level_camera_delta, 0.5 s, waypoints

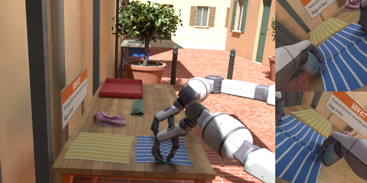R 159 590 1346, 0 100 0, -100 0 2, 9, tips 22 47 151, 29 74 153, 6 78 153. L 149 589 1104, 0 100 -1, 100 0 -5, 12, tips 22 -45 151, 30 -76 153, 6 -78 154. Base. Camera 1459, 1 26 97, 100 -4 0

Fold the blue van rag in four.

R499503500500500500491t501511497i500491498m500493499 L499503500500500500488t502482494i499514497m500508497 B500500500
